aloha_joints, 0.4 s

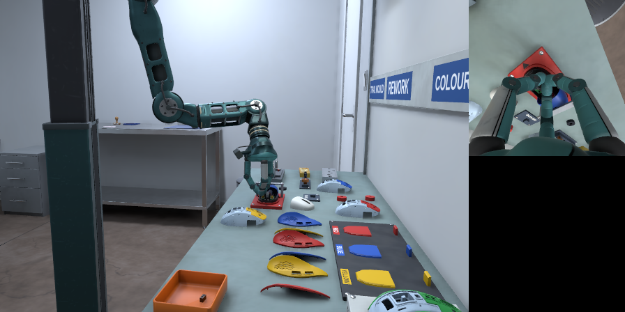R joints 2 5 89 -40 -93 -93, 406 -83 45, 0 0 -100, 2 100 0, 0, tips 0 -10 152, 3 2 150, -9 5 153. Torso joints 794. Base. Camera 75 -1167 325, 22 96 -15, 97 -23 0
[0.034, 0.086, 1.558, -0.703, -1.618, -1.626, 0.00, 0.000, -0.010, 0.152, 0.003, 0.002, 0.150, -0.009, 0.005, 0.153, 0.794, 0.000, 0.000, 0.000]

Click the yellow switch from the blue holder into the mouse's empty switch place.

[0.035, 0.090, 1.536, -0.702, -1.605, -1.616, 0.00, 0.000, 0.002, 0.145, -0.008, -0.005, 0.142, 0.008, -0.004, 0.142, 0.794, 0.000, 0.000, 0.000]
